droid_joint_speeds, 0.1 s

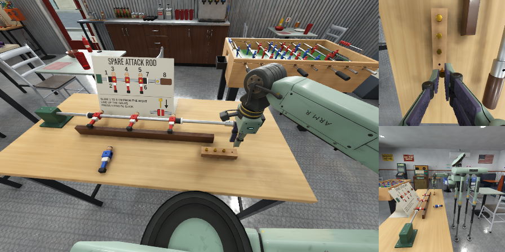R joints 94 110 -71 128 -63 92 -54, 536 -143 98, 0 -1 -100, 100 2 0, 10. Torso joints 605. Base. Camera 234 8 493, 67 7 -74, 10 -99 0

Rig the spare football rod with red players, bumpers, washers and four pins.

[-0.48, 0.14, -0.02, -0.64, 0.05, 0.20, -0.09, 1.00, 0.000, 0.000, 0.000, 0.00]
